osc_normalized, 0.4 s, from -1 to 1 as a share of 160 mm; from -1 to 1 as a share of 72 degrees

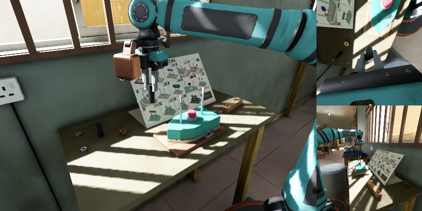R 418 373 242, 0 1 -100, -84 -55 -1, 22. Camera -101 584 448, 82 -37 -44, -43 -90 -5

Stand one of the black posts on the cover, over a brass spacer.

[-0.090, -0.510, 0.144, 0.000, 0.000, 0.000, 0.69]
